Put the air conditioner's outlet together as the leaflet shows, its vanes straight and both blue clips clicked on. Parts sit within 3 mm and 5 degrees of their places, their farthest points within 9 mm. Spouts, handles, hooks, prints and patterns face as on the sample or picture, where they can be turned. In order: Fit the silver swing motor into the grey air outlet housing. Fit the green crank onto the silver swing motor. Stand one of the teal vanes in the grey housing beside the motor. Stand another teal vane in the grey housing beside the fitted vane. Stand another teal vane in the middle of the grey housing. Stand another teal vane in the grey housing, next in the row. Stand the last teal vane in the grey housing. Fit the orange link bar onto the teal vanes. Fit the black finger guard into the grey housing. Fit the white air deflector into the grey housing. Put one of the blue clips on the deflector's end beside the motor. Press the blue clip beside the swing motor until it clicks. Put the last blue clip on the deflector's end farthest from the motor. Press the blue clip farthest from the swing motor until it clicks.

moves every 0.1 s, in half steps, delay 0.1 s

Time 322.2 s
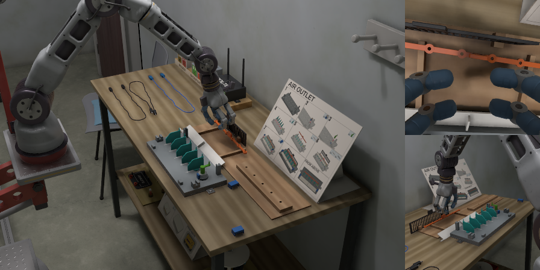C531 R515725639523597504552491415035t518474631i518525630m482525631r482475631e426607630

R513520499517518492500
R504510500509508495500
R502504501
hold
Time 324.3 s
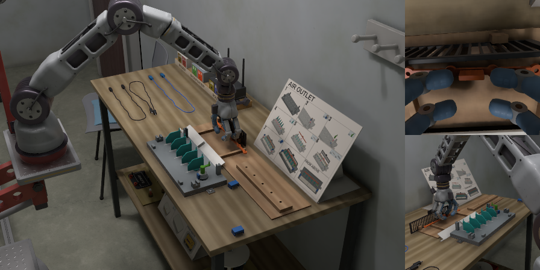C531 R518736639500600501539500408035t518474631i518525630m482525631r482475631e440620631

Ri500492500m500491500r500509500
Ri500495500m500495500r500505500
Ri500495500m500495500r500505500
Rt500498499i500499499m500498499r500501499
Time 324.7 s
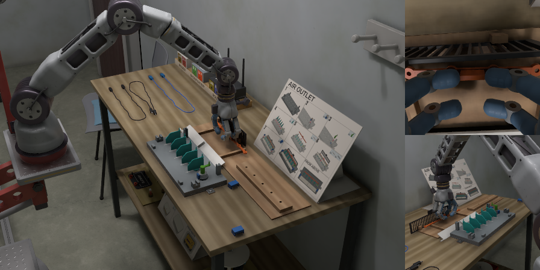C531 R518736639500600501539500408023t518481631i518520631m482518631r482481631e440620631

Rt500500498i500495497m500495497r500505497
Rt500503497i500491495m500492495r500508495
Rt500505497i500491496m500491495r500509496
Rt500507498i500490497m500492497r500508497
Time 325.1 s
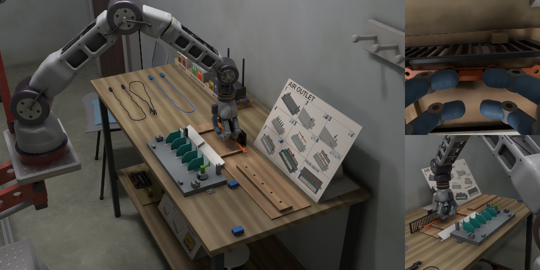C531 R518736639500600501539500408021t518480630i518517629m482514628r482486628e440620631

Rt500507498
Rt500508498i500490497m500496500r500504500
Rt500508497i500488495m500497500r500503500
hold
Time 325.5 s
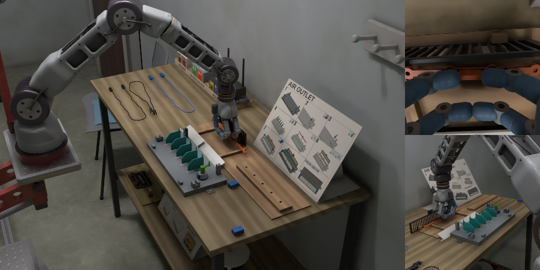C531 R518735639500600501539500408019t518481630i518517631m482506626r482493627e440620631

Rt500506497i500490496m500499500r500501500
Rt500505498i500492497m500501501r500499501
R500500500t501503499i500494498m500503502r500497502
R500498500i500495498m500504502r500496502
R493498497t500502500i500496499m500504502r500496502
R482498492
R471498487t500502499m500502501r500498501
